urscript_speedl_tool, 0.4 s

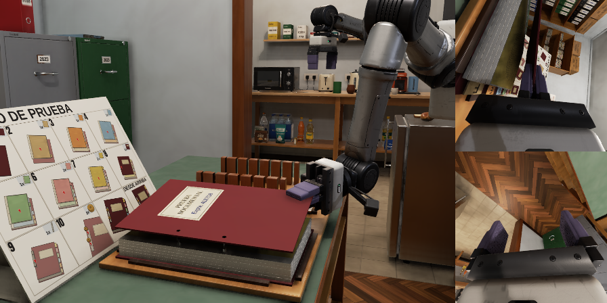R 343 9 1611, 0 100 0, -76 0 -65, 94. L 131 246 786, -79 12 -60, -4 -99 -13, 3. Base. Camera 340, 0 20 98, 100 0 0

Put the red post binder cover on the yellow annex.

speedl(in_tool([0.000, 0.000, 0.000, 0.00, 0.00, 0.00]), a=5) # right
rq_move(0) # right
speedl(in_tool([0.003, -0.039, 0.005, 0.00, 0.00, 0.00]), a=5) # left
rq_move(255) # left
set_base([0.000, 0.000, 0.000])
